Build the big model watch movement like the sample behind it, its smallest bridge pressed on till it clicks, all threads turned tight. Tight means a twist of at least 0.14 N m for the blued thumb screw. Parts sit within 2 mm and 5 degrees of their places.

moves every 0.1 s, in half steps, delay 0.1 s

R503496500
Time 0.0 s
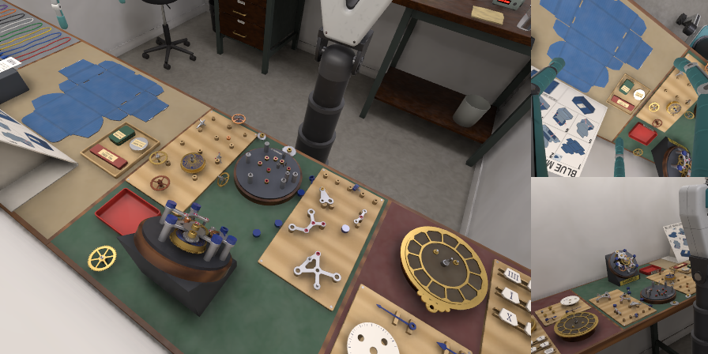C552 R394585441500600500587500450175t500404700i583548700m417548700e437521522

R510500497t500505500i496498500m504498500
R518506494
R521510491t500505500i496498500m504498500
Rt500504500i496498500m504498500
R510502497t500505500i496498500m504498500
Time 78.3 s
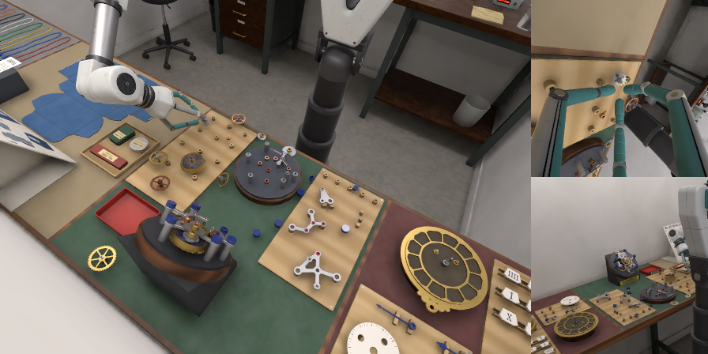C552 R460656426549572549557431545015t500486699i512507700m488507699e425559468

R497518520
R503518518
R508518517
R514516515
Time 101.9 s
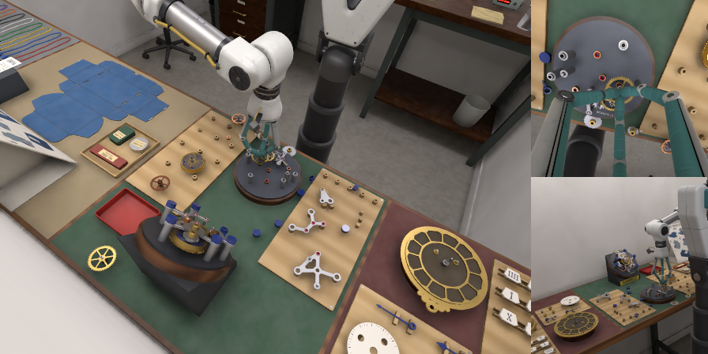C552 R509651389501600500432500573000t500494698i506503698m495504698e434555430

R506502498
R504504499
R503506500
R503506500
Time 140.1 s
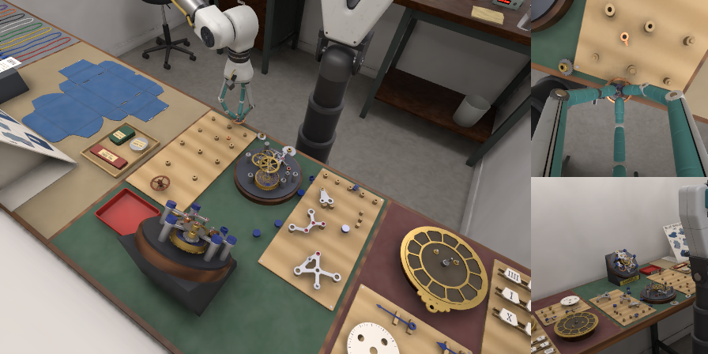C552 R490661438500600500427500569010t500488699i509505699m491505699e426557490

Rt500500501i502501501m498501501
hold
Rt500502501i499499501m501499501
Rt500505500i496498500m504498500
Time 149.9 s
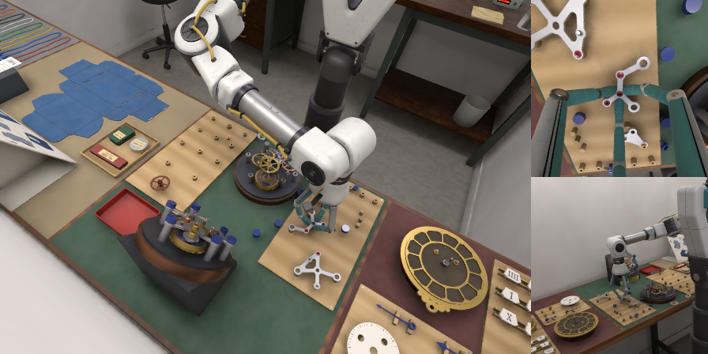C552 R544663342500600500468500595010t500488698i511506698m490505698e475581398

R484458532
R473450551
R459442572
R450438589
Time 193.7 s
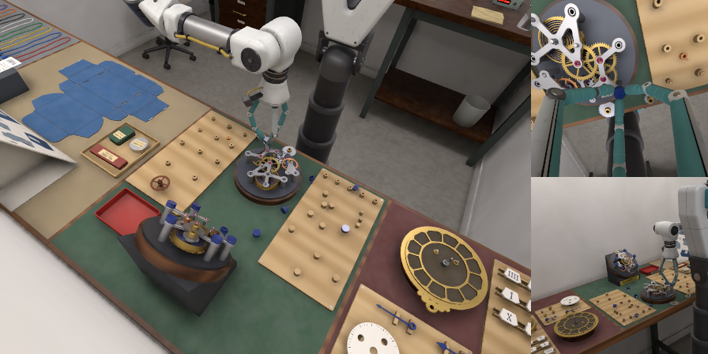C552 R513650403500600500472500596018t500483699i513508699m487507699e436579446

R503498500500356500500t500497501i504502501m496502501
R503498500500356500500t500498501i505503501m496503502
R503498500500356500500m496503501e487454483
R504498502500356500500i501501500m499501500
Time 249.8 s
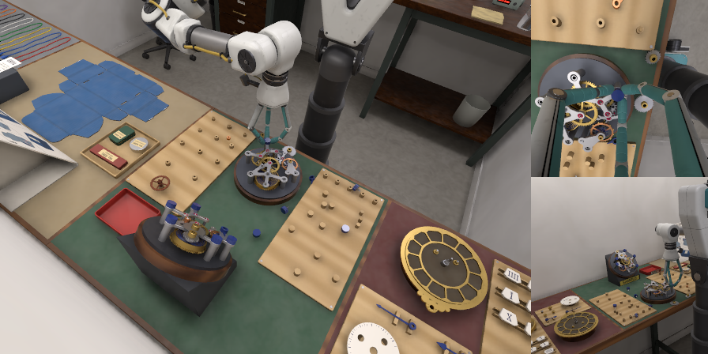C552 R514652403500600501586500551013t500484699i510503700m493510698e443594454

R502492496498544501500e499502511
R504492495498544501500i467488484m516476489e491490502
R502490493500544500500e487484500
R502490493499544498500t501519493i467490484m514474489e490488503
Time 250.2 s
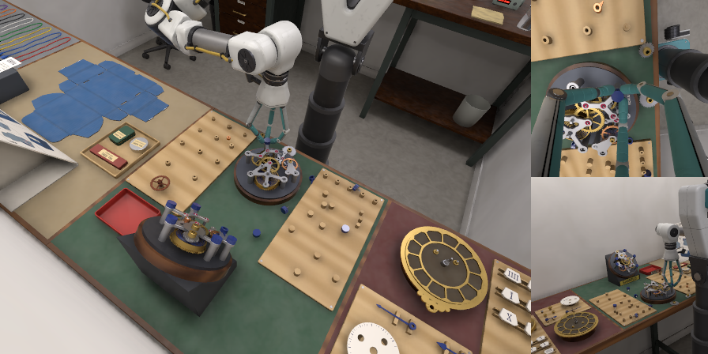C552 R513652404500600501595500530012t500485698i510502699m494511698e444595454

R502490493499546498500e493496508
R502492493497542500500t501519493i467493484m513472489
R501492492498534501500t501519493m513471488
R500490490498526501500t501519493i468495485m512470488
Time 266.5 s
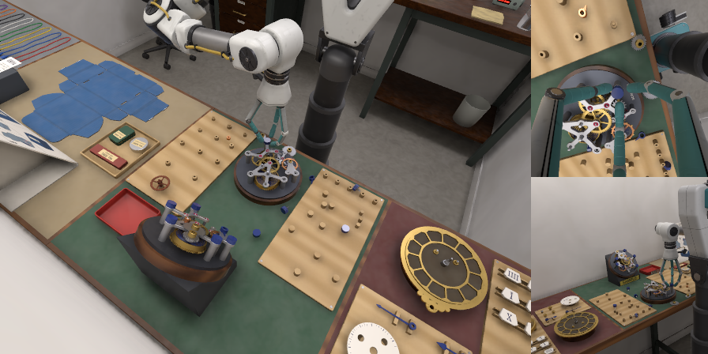C552 R514651403500600500598500518027t500480700i517510700m483510699e443594453

R503498500500402500500i495497500m504498500
R503500500500430500500m504498500
R503500500500460500500i495497500m504498500
Ri499499499m504498500
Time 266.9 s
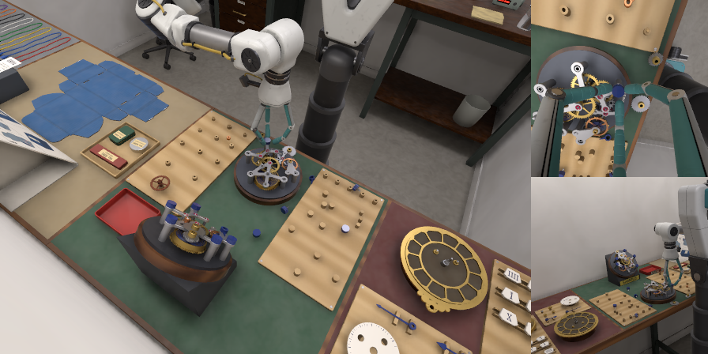C552 R514651403500600500574500567021t500481700i513508700m486508699e441589450

Rm504498500
Ri500499499m504497500
Ri500499500m504497500
Rt500502500m501499500
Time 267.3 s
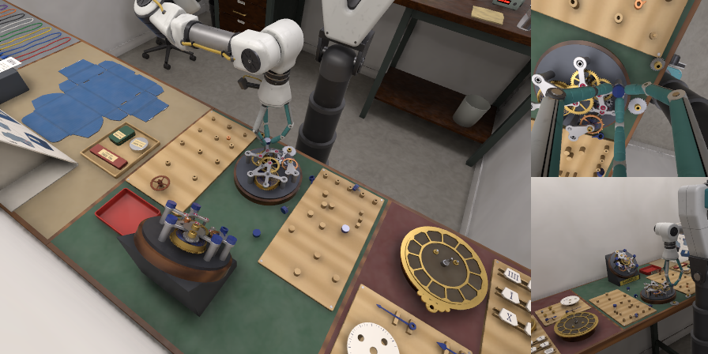C552 R514651403500600500568500573017t500481700i513508700m491506700e440588450

Rt500509497i490494496m509495496
Rt500516494i481489492m518489491
Rt500520492i476485489m524486488
R501498502
R500498503t500512496i484489493m515490493
hold
Rt500514496i482487492m517488492
Rt500516495i480486491m520487490
Rt500518494i478485490m522485489
hold
R498498501498506501500t500520493i475483488m524484487
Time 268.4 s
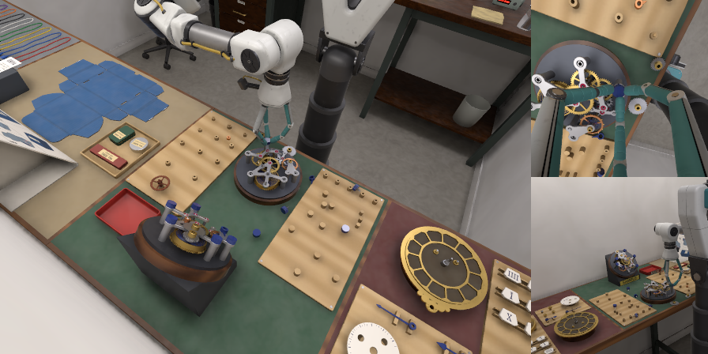C552 R514651403500600500568500573013t500484699i511508699m493505699e440588450

R496498501498514501500m525484487
R493498500
R493498500501502502500
R493498500501500502500
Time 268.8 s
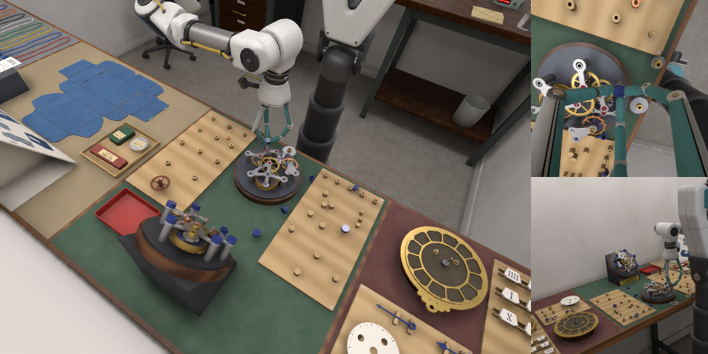C552 R514651403500600500572500570013t500485699i511508699m493506699e440588451

R494498502501510502500
R494498502500526503500
R494498502500538503500i475482487m524482487
R496498501500542503500
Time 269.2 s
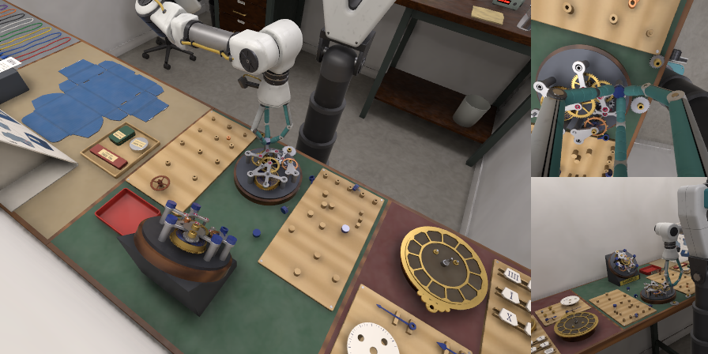C552 R514651403500600500576500565013t500485699i511508699m493507699e440589451

R496498501501544502500
R496498501501544502500i473484487m523479486
R496498501501544502500e500506510
R496498501500544503500m522477486
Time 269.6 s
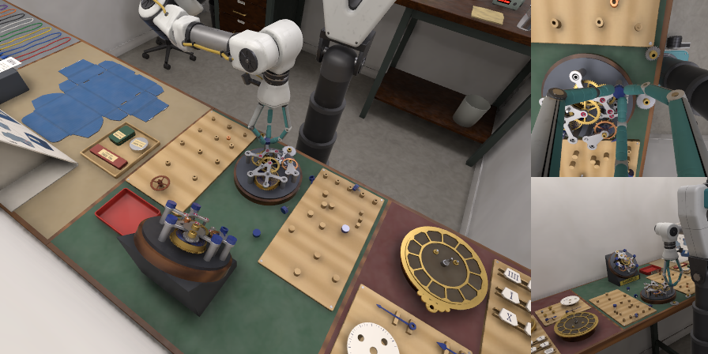C552 R514651403500600500588500547013t500485699i511507699m494509699e441591452

R495498504498546501500
R497498502498540501500i472486487m520475487
R496498501500532500500
R496498501501524502500i472489487m519473487
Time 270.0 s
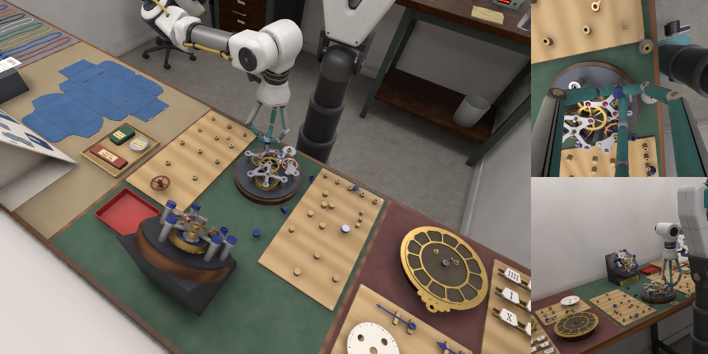C552 R514651403500600500596500526013t500485699i511506699m495510699e442592454

R497498500501520502500i471489487m518472487
R498498501501518502500
R497498502501516502500i470491487m518471486
R497498502500520503500i470492487m517470486
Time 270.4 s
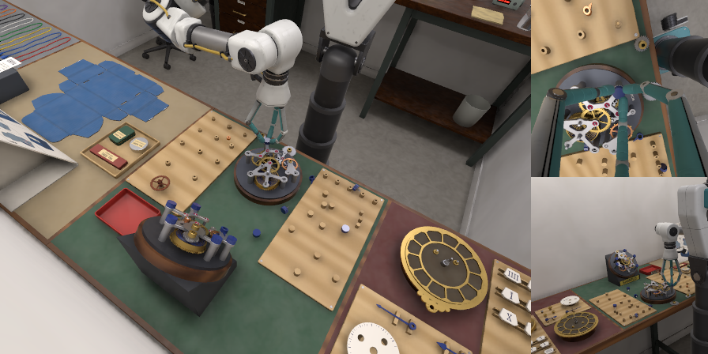C552 R514651403500600500599500516014t500485698i512505699m495510699e443593454

R498498501498528501500
R499498498498536501500i472494488m518468486
R498498497500542500500
R498498497501544502500i472496489m517466486
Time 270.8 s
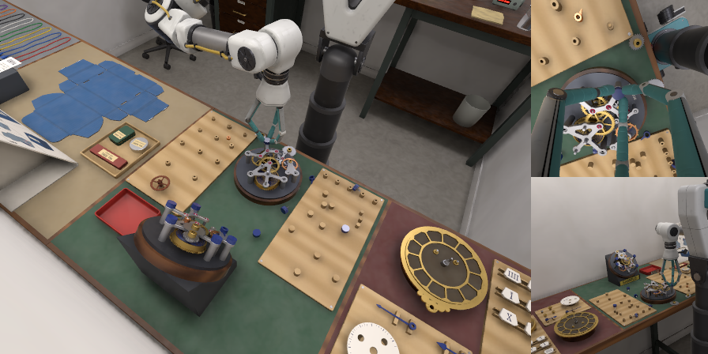C552 R514651403500600500600500502013t500485698i510505698m494511699e443595455

R498498497501546502500
R498498497500540503500t500510497i486498495m511485494
R498498497498530501500t500499500i501500500m500499500
R498498497498522501500i501501500m498500500
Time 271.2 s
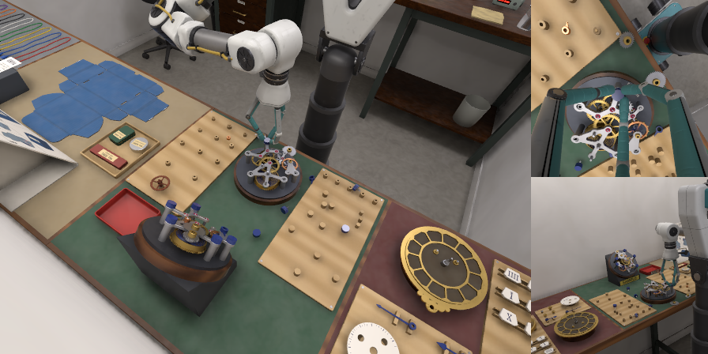C552 R514651403500600501598500480013t500486698i511504698m496512699e445597456

R498498497498516501500t500498500i501502500m497499500
R500498497498514501500t500497500i500502500m496498500
R502498499500512500500i500502500m497498500
Rt500499500m498498500
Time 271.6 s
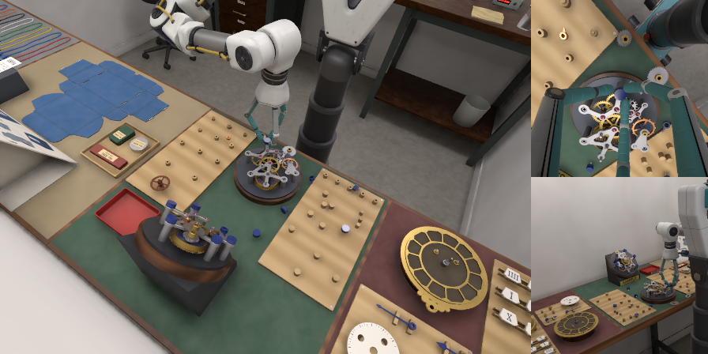C552 R513651403500600500596500471021t500482698i515505699m492514699e445598457

R503498500500506500500t500502500i498502499m499498500
Rt500502500
hold
Rm500498499
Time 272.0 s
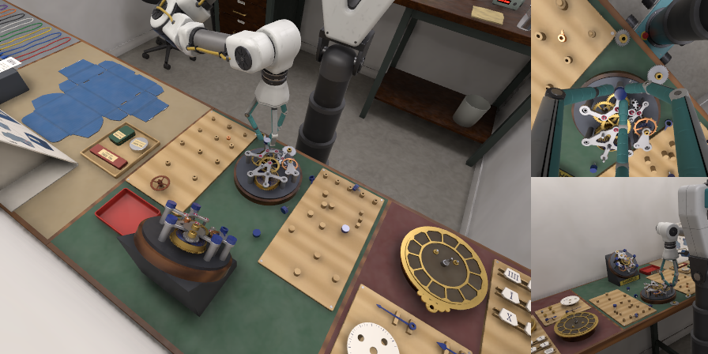C552 R513651403500600500595500468020t500484698i515508698m490513699e446598457

hold
Ri498500499
R504498502500478500500i498499499
R506496501500442500500m501499500
R506496501500406500500i498499500e473462481
R503496500501384502500i498499500m502500500
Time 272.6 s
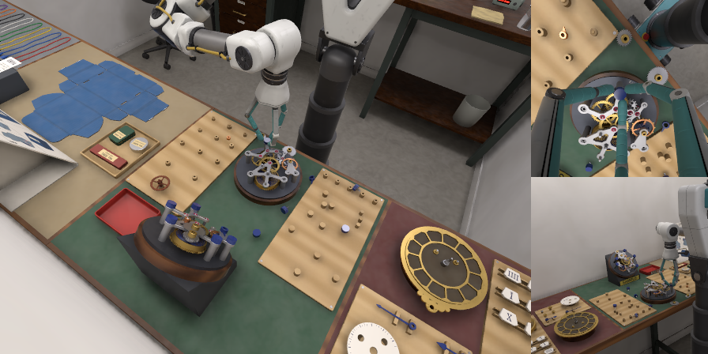C552 R513651403500600500597500477020t500484698i514508698m489512699e445598456

R503496500500376500500m502500500
R503498500500372500500
R503500500500386500500t500502501i502501501m497495500
R501500502500414500500
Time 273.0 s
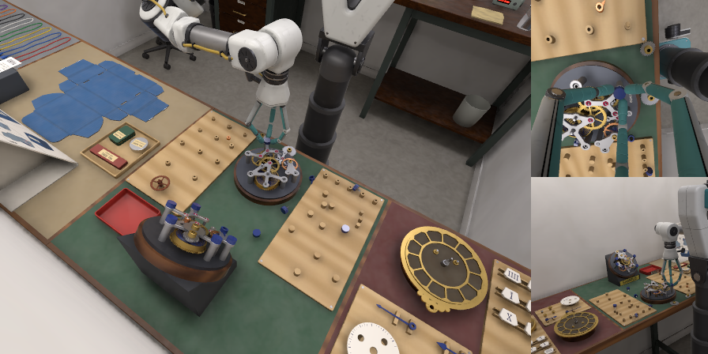C552 R513651403500600500592500540019t500484698i513508698m490512699e441591452

R501500502500446500500t500503501i502501501
Rt500502499i497498499m504496499
R504500502t500506497i490494496m511493496
Rt500507497i489494496m512493496
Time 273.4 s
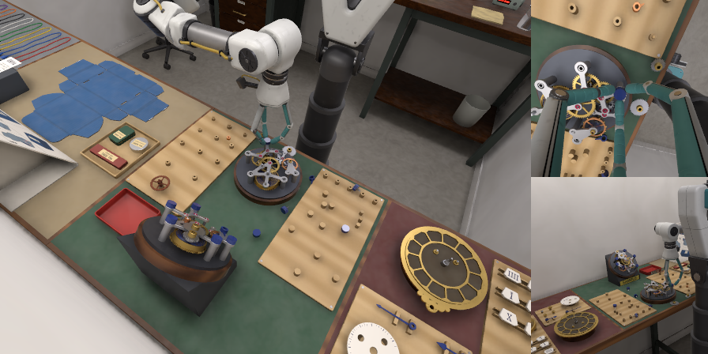C552 R513651403500600500570500571019t500486700i515508699m486508699e439588450

Rt500508497m513494495
Rt500509497i489494496m515493494
Rt500511496i486492495m517491493
R503498500498506501500t500512496i484491494m519490493
R503498500498518501500
R503498500500530500500t500512496m519490492
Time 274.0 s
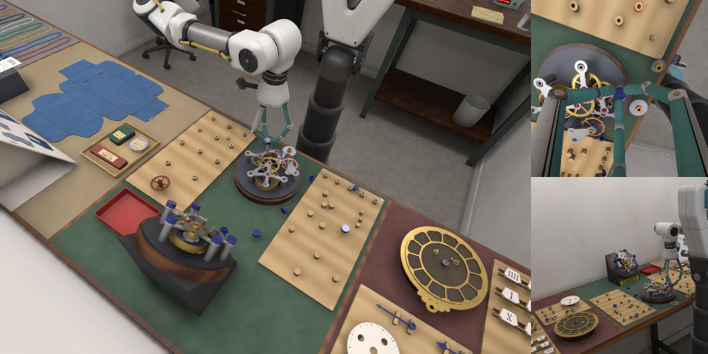C552 R513651403500600500569500572015t500487698i512507698m488507699e439588450

R503498500500538500500
R503498500500542500500
R503498500500544500500
R501498502501544502500i481494494m516488493
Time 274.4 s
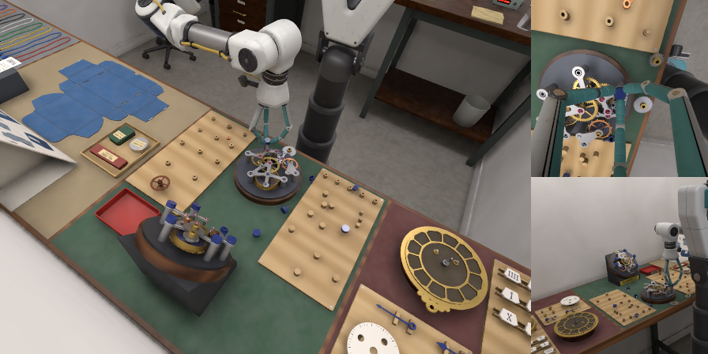C552 R513651402500600500581500559015t500487698i514505698m489508699e440590451

R502498503501542502500t500513495i479494492m516486492
R502498503501542502500t500515495i476494491m518483491
R504498502500544500500t500518494i473494490m521480489e501504512
R504498502500544500500t500518493i472494489m522478488
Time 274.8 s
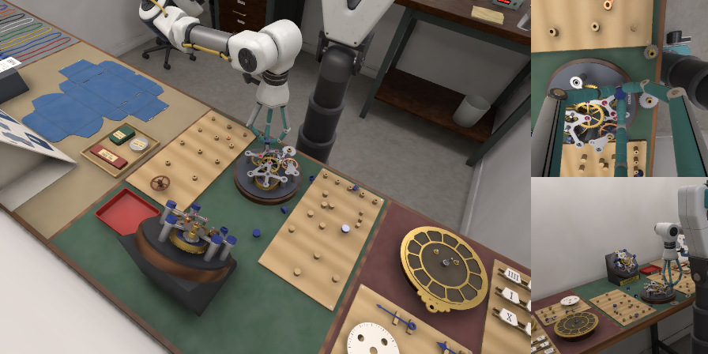C552 R513651403500600500592500539014t500487698i514503698m491510699e442592452

R503498500500544500500m521478488
R503498500500538500500i471496489m520476488
R503496500500530500500m518475488
R504498502500522500500i470498489m517473488
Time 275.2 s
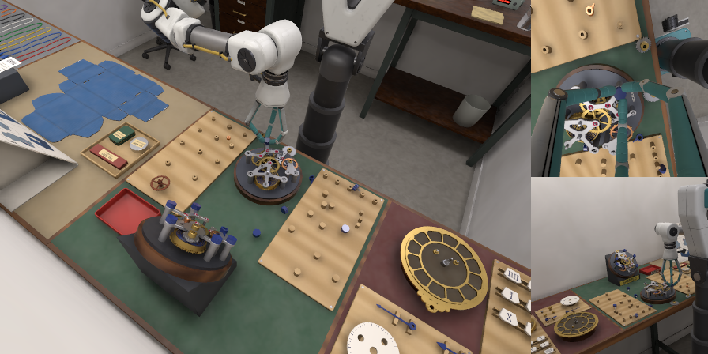C552 R513651402500600500599500517014t500487698i514502698m493511698e443593453

R504496502498518501500i470499489m517472488
R504498499498516501500i471501489m517471487
R503498498498516501500i471502490m517469487
R503498498500516500500
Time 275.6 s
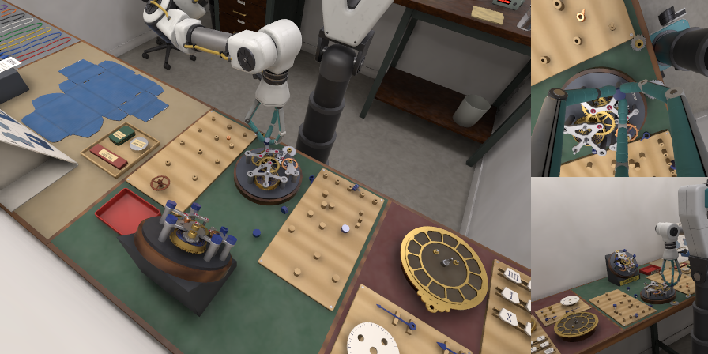C552 R513651403500600500600500506013t500487698i512501697m492511699e443594454

R503496498500514500500i471504490m516467486
R503498500500498500500
Rt501518493i470506490
hold
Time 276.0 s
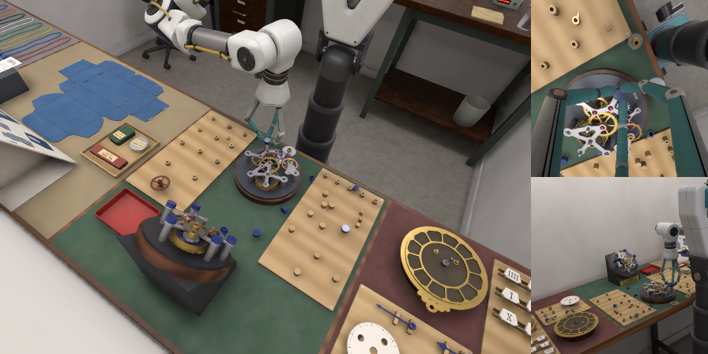C552 R513651403500600500600500500013t500487698i512501697m492511698e444595454

hold
hold
Rt501514495i480498493m517479490
Rt500505498i493501498m505491497
